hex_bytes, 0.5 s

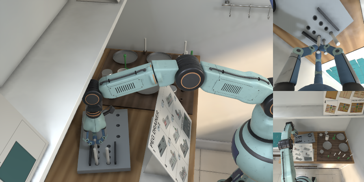R -186 1016 920, -5 100 -1, 23 0 -97, 6, tips 0 -10 146, 8 5 145, -11 6 145. Base. Camera 1148, -1 64 77, 100 2 0

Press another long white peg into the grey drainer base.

7FF7FE874800800800FFF800800800800800800800800800800800800
